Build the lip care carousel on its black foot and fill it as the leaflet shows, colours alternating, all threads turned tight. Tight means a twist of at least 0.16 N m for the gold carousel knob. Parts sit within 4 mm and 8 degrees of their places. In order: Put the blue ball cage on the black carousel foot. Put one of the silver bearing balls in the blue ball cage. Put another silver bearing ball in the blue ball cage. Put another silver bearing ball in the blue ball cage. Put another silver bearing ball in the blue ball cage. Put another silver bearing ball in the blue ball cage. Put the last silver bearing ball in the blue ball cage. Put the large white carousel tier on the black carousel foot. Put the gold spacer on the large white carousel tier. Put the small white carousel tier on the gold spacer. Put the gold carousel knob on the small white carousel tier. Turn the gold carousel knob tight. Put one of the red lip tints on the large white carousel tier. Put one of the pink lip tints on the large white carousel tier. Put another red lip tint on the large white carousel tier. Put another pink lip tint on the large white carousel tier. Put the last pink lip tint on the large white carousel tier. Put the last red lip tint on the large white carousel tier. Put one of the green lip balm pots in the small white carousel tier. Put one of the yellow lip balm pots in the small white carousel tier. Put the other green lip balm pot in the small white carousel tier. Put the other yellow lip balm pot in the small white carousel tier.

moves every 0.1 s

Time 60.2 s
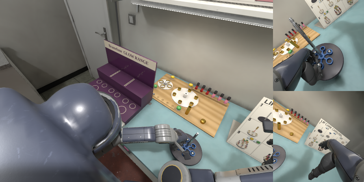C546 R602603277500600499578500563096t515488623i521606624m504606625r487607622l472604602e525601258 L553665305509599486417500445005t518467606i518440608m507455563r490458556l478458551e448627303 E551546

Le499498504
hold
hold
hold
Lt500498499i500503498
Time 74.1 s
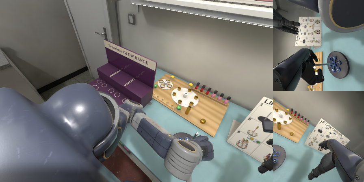C546 R601603277500600500578500563096t515488623i521606624m504606625r487607622l472604602e552619242 L553626291503586550400500506016t517475607i517432608m506457574r490459565l478461560e490614327 E551546

L506482546502481500500r500501501e501493506
L509491556502482500500
L510497561501484500500
L511500560501485500500
L511501560501486500500
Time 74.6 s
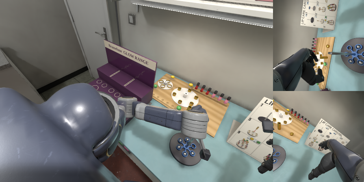C546 R601603277500600500578500563096t515488623i521606624m504606625r487607622l472604602e552619241 L558622324484585550405499470015t517475607i517432608m506457574r490460566l479461560e485611331 E551546

L511501560502486500500e492490510
L509502560502485500500e496489510
L507503559501485499500e498491508
L504506554501486499500e498493506
L500508547501488500500
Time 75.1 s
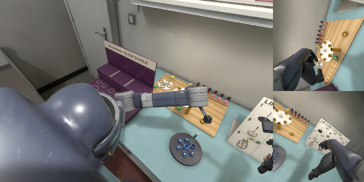C546 R601603277500600500578500563096t515488623i521606624m504606625r487607622l472604602e552619241 L562624353471585545415499447015t517475607i517432608m506457574r490460566l479461560e483606336 E551546

L496508534502491500500
L494507520502494499500
L497505508
hold
hold
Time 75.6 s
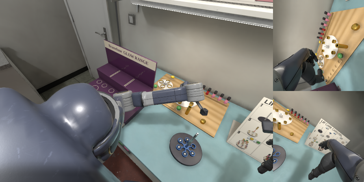C546 R601603277500600500578500563096t515488623i521606624m504606625r487607622l472604602e552619241 L560628364467584543421500439015t517475607i517432608m506457574r490460566l479461560e482607336 E551546

L500499498500500500500
R500500499
R500504499e502505500 L499503499e501503501
R500512498e502513500 L499511499e501511501
R499520498e500519500 L500519499e501519500
R499524499e498523498 L500524499e500522499
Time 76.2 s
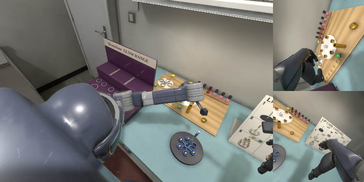C546 R601604277500600500578500563096t515488623i521606624m504606625r487607622l472604602e552619241 L560628364467584543421500439015t517475607i517432608m506457574r490460566l479461560e481606336 E551546

R500524499e499523498 L500524498e500522499
R500522499e500522499 L499522498e500521499
R500520498e501520500 L499520499e501520500
R500519498e501519501 L500518499e501520500
R499515499e502517504 L500515499e503518502
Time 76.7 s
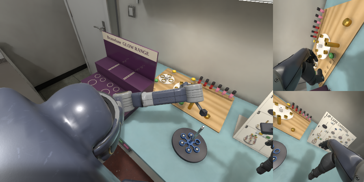C546 R601605277500600500578500563096t515488623i521606624m504606625r487607622l472604602e552621240 L560629364467584543421500439015t517475607i517432608m506457574r490460566l479461560e481608336 E551546

R499508499e503510505 L500508499e503511502
hold
hold
L499499498
hold
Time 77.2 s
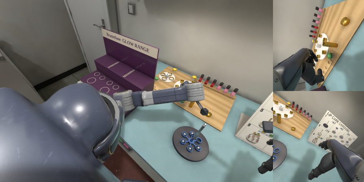C546 R601603277500600500578500563096t515488623i521606624m504606625r487607622l472604602e552619241 L560627364467584543421500439015t517475607i517432608m506457574r490460566l479461560e482606336 E551546

hold
L497501503500498500500
L494502508500495500500
L488503518501489500500
L481504527501484501500
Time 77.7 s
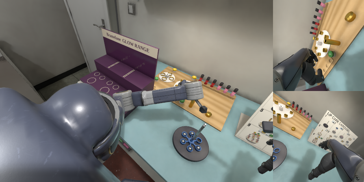C546 R601603277500600500578500563096t515488623i521606624m504606625r487607622l472604602e552619241 L557628369464584540427501432015t517475607i517432608m506457574r490460566l479461560e481606336 E551546

L476506536500479501500
L473507542501476501500e503493505
L471508545501474501500e505490506
L469508546501473501500e508489506
L468509544501473501500
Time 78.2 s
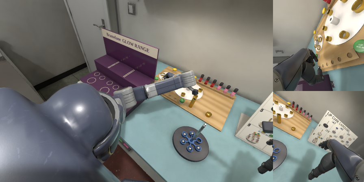C546 R601603277500600500578500563096t515488623i521606624m504606625r487607622l472604602e552619241 L541633391448583519465499406015t517475607i517432608m506457574r490460566l479461560e483603338 E551546

L468509542501474501500
L469510537501475501500
L469511530501476501500
L473510519501481500500
L479509510501486500500
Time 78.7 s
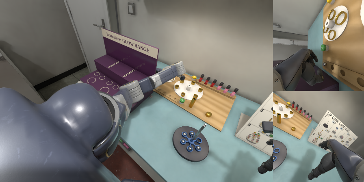C546 R601603277500600500578500563096t515488623i521606624m504606625r487607622l472604602e552619241 L524639409443582494510499401015t517475607i517432608m506457574r490460566l479461560e491596340 E551546

L487506504501491500500
L494502500501496500500
L497500498
hold
hold
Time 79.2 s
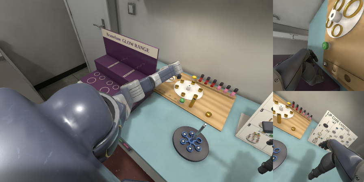C546 R601603277500600500578500563096t515488623i521606624m504606625r487607622l472604602e552619241 L520641410444582490518500402015t517475607i517432608m506457574r490460566l479461560e492596341 E551546

L500499499
hold
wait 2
L500506498
L500513498
L500515498
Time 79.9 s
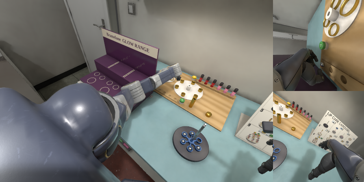C546 R601603277500600500578500563096t515488623i521606624m504606625r487607622l472604602e552619241 L521645410444582489518500402015t517475607i517432608m506457574r490460566l479461560e492596340 E551546

L501513499500500500500
L500508499
hold
L499499498
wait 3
Lt501495500i501505500
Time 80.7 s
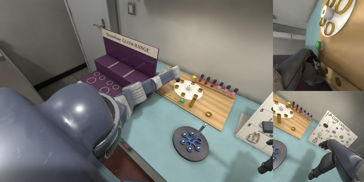C546 R601603277500600500578500563096t515488623i521606624m504606625r487607622l472604602e552619241 L521648410444582489519500402015t517475607i517432608m506457574r490460566l479461560e494597339 E551546

hold
Li501505500
Li500505500
Lt500499500i500505500
Lt500498500i501505500
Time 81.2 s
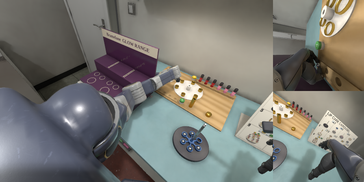C546 R601603277500600500578500563096t515488623i521606624m504606625r487607622l472604602e552619241 L521648410444582489518500402007t518469607i518439608m506457574r490460566l479461560e494597339 E551546

Lt500497500i500500499
Lt500500499i500501499
Lt500499498i500503498m500500499r500500499l500500499
Lt501497498i501506498m500500497r500500497l501500497
Lt501496498i501506498
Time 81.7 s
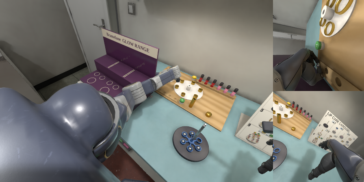C546 R601603277500600500578500563096t515488623i521606624m504606625r487607622l472604602e552619241 L521648410444582489519500402005t518468606i518440607m506457573r490460565l479461559e494597339 E551546

Lt500498499i500503499m500500497r500500497
L500495498t500499499m500500497r500500497l500500497
L501489498m500500497
L505482498500502500500m500500497r500499498l500499498
L512476497500506498500l500499499e497492506
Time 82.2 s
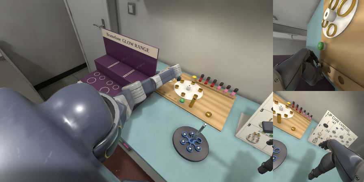C546 R601603277500600500578500563096t515488623i521606624m504606625r487607622l472604602e552619241 L522645410444582490517500402005t518468606i518440608m506456568r490460561l479461555e493596340 E551546

L519473492501511496500e491497505
L524473483501516494500
L525478473500520493500r500499499
L524484466499523492500i501504498m500499499l500499499
L522492460498524492500t500498499m500499498r499499498l500499498
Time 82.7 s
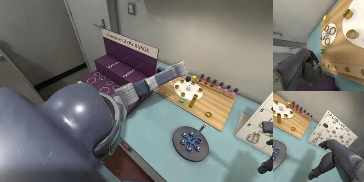C546 R601603277500600500578500563096t515488623i521606624m504606625r487607622l472604602e552619241 L533633402452587505489500401005t518468606i518440608m506457567r490458560l479460554e483601339 E551546

L520498457497525492500t500497499i501505498m500499498r499499498e477520489
L518501456496525492500t500496498m500499497r500499497l500499498e477520488
L517503455495525492500i501506497e479520485
L516505454495525492500e482519484
L516505455494525492500t500495498i501508497e484516484
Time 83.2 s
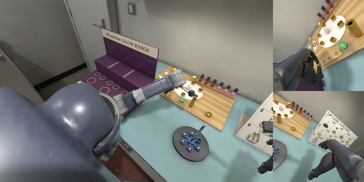C546 R601603277500600500578500563096t515488623i521606624m504606625r487607622l472604602e552619241 L545633379472594518445500417005t518468606i518440608m506455563r490457557l478458551e471612332 E551546

L516505455493525493500e487514485
L517504455493525494500e490511487
L517505456492525495500i501507496
L516505457492525495500t500494497
L517505456491525496500
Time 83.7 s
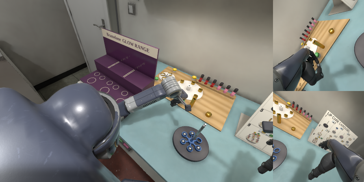C546 R601603277500600500578500563096t515488623i521606624m504606625r487607622l472604602e552619241 L555637353493599514410500456005t518468607i518441608m506455563r490457556l478458551e465619325 E551546

L517504456491525497500
L517505457491525498500e504499503
L518505457491525499500e508496506
L518505457491525499500e513495507
L518505457490524500500
